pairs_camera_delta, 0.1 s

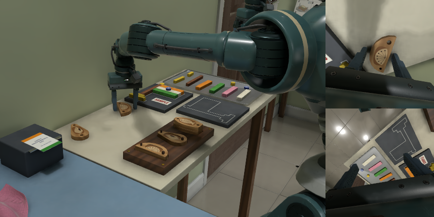R 292 -213 1304, -4 91 41, -86 18 -48, 110. L -132 -7 1357, -4 91 41, -96 8 -27, 60. Base. Camera 1384, 4 -91 -41

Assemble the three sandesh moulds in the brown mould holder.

L: position x=+0 y=+0 z=+0 grip=-27 | base forward=+0 left=+0 turn_left=+0.0
